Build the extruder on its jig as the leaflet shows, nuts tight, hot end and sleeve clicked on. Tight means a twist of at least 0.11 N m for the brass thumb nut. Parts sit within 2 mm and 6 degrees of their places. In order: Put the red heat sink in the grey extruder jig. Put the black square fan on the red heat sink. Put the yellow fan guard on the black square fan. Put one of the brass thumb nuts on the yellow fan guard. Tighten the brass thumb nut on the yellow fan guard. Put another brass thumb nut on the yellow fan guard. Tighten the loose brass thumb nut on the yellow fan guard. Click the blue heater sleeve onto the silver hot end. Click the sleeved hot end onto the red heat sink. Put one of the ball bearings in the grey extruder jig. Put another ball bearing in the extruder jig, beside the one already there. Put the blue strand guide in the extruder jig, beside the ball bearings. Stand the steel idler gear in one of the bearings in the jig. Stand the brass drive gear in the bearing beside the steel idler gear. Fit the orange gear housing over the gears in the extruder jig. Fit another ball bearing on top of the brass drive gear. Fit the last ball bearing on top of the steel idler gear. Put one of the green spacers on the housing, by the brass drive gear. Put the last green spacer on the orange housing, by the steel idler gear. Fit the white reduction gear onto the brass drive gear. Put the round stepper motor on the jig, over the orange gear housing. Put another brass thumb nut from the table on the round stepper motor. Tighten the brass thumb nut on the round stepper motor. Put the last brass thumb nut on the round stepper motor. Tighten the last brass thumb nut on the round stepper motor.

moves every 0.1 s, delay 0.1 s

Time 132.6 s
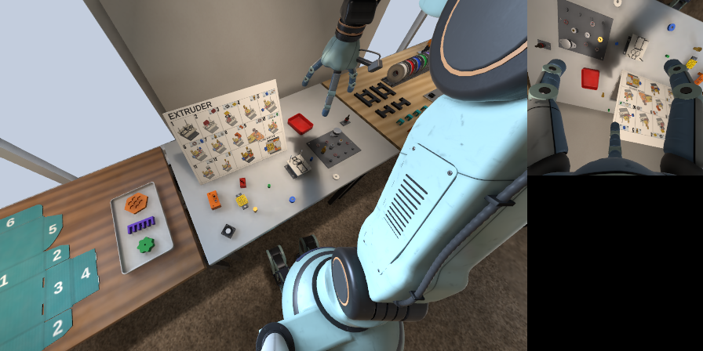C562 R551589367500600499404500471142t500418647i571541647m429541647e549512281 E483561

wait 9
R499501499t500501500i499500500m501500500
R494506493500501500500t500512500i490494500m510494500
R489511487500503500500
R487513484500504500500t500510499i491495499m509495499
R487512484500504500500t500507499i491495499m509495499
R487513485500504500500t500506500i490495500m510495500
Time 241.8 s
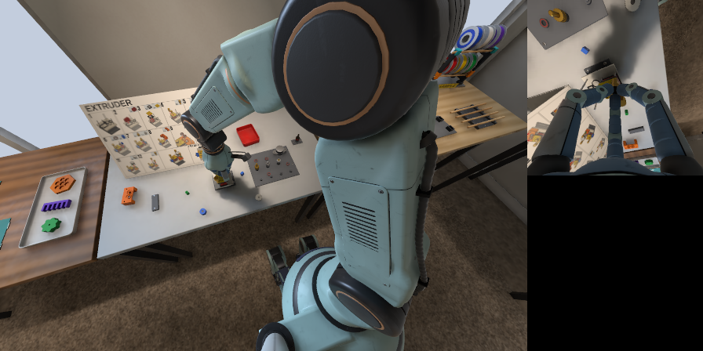C562 R467638324500600500461500408007t500489647i509506646m490505647e520519283 E483561

R500500500501440499500
R500500500500440499500
R500500500500444499500
R500500500500466500500
R500500500500486500500
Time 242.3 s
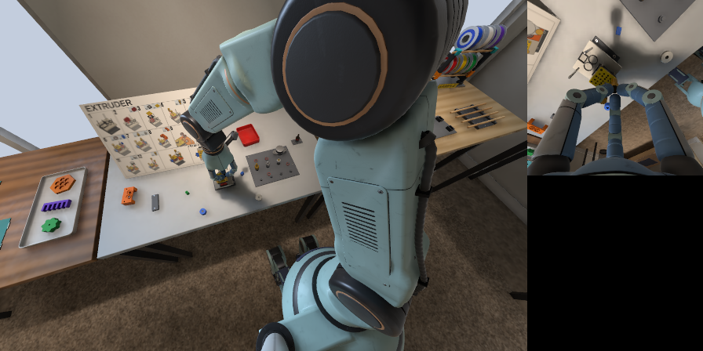C562 R467638324500600500560500420007t500489647i509506646m490505647e520519283 E483561

hold
hold
R500503500
R500506500500504500500
R500505500500524501500
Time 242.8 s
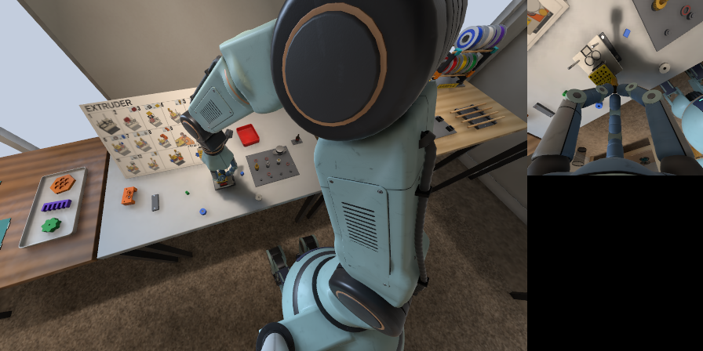C562 R467639324500600500564500423006t500489647i509506646m490505647e520520283 E483561

R500503500500544501500
R500503500500554500500
R500503500499556500500i500499500
R501503500499557500500
R501503501500556500500
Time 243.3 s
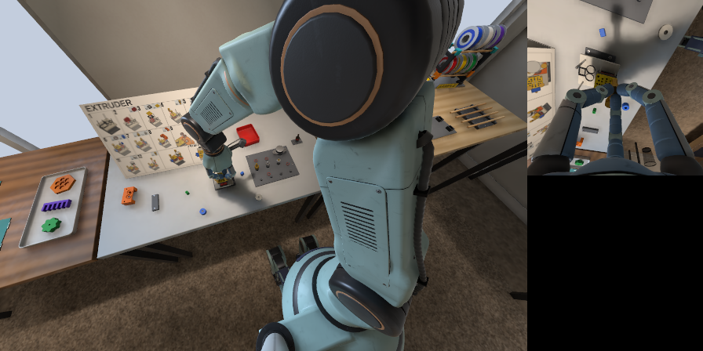C562 R467639324499600500485500401006t500489646i510506647m491506646e520520283 E483561

R501503500500556500500m499498501
R501503500499556500500
R501503500499557500500m498497501
R501503500499556500500t500500501
R501503500499556500500
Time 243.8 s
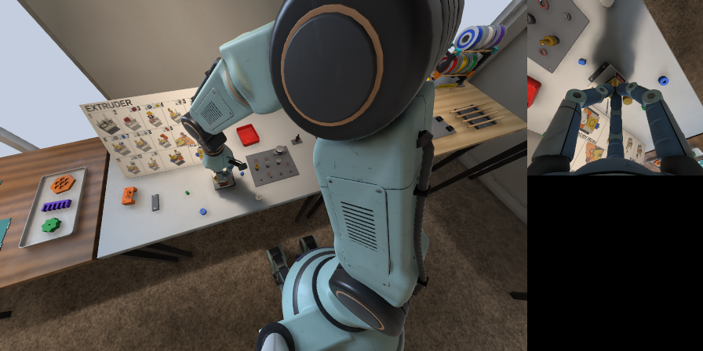C562 R467639324499600500407500463006t500489646i510505647m491507646e520520283 E483561

R501503500499556500500m497497501
R501503500499556500500m497496501
R501503500499557500500
R502503500499556500500
R502503500499557500500t500499500
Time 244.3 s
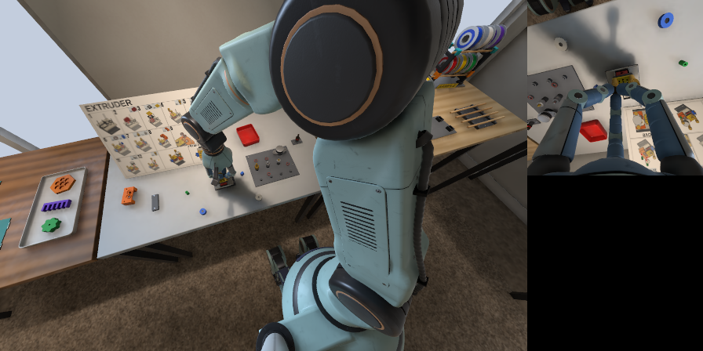C562 R467639324499600500421499561006t500489647i510505647m491506647e520520283 E483561

R501503499500556500500i499500500
R501503499500558500500
R501503499499556500500t500499500
R501503500499557500500i498501500m499499500
R501503500499556500500m500499499
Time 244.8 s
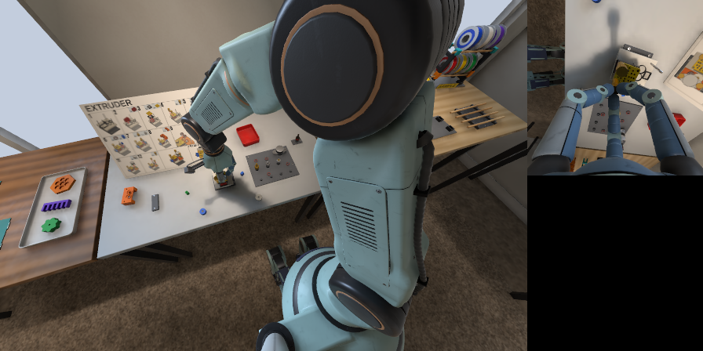C562 R467639324500600500513500599007t500489647i511505647m489504647e520520283 E483561

R501503499499557500500m500500499
R501503499500556500500i498501499m501501499
R501503499500557500500i497501499
R501502499499557500500i497502500m502501500
R501502500499557500500i497502500m502502500
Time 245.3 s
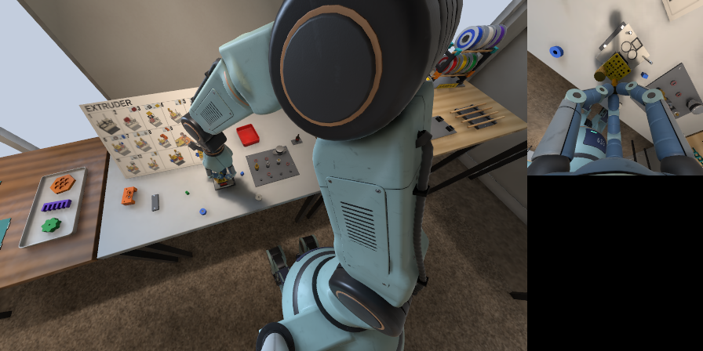C562 R467640324500600500592500538007t500489646i510505646m489504646e520520283 E483561

R500502500500556500500
R500502499500552500500
R501503499500533500500m502501500
Ri498502500
hold
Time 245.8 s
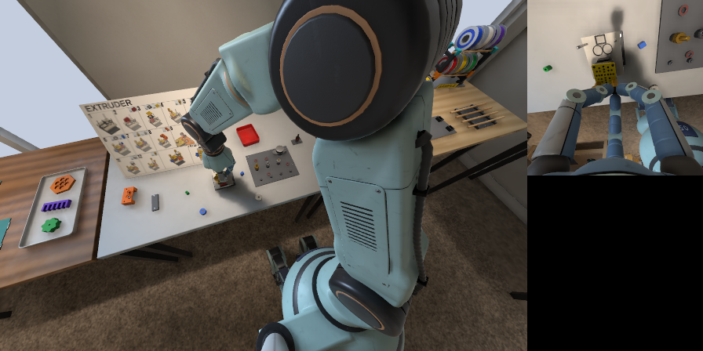C562 R467640324500600501592501460007t500488647i509505646m490506647e520520283 E483561

Rt500501500m502500499
R500502500t500494500i504506500m496503499
R500499500t500491500i507508500m493504499
R501496500499497500500t500490500i508507500m492505500
R501495500500480500500t500496500i505502500m495502501
R500498500500462500500t500501500i502499500m498500501
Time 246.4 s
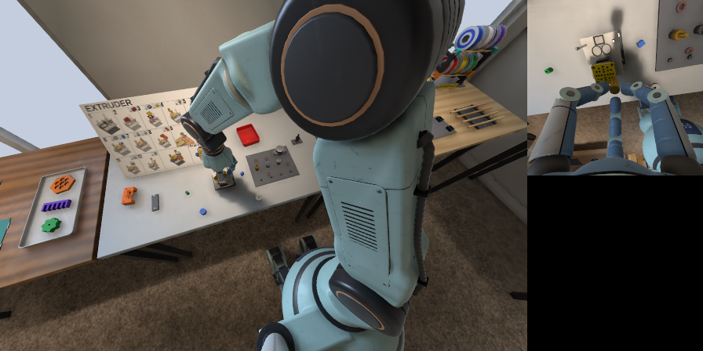C562 R468639324500600500593500464024t500479647i515512646m484510646e520519283 E483561

R499499499500452500500t500502500i500498500
R500499500500450499500
R500499500500450499500m501500500
R500500500500451500500
R500500500500451500500
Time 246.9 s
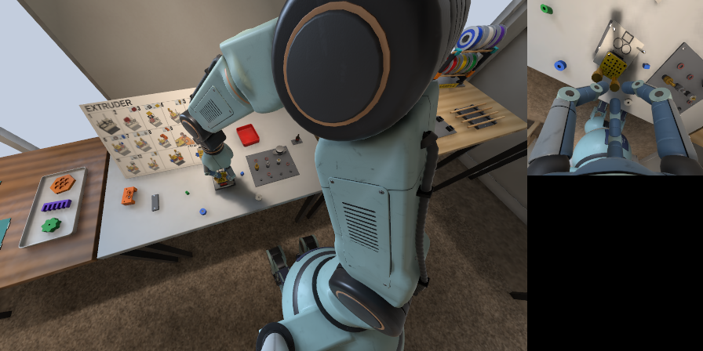C562 R467638324500600500586500550023t500481647i516510646m483510647e520519283 E483561

R500500500500451500500
R500499500500451500500
R500499500500450500500
R500499500500451500500
R500500500500455500500
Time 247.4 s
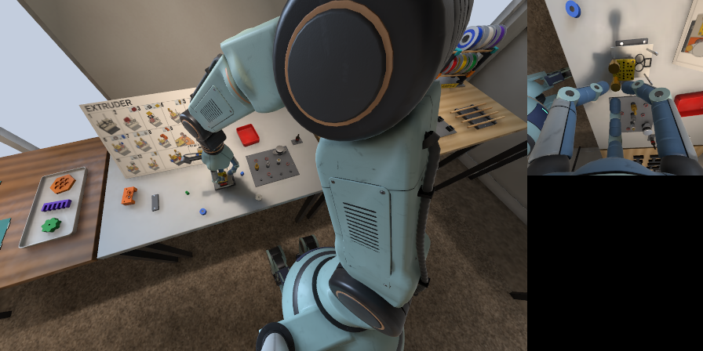C562 R467638324500600500511500599022t500481647i516510646m484510647e520519283 E483561

R500505500500472500500
R500509500500490500500
R500510500
R500508500
hold
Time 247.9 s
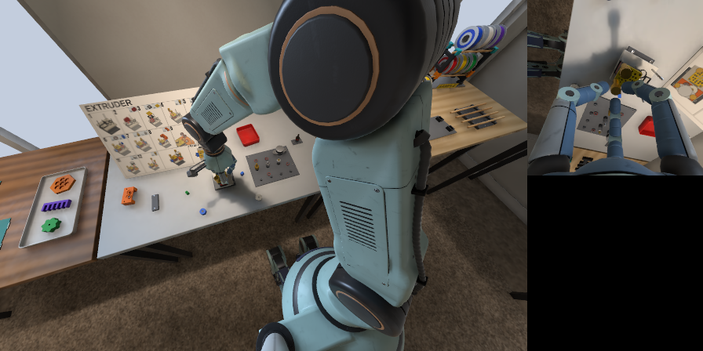C562 R467641324500600500477500597022t500481647i516510646m484510647e519520284 E483561

hold
R500500500
hold
Rt500505500i497497500m504497500
hold
Rt500505500i497497500m505497500
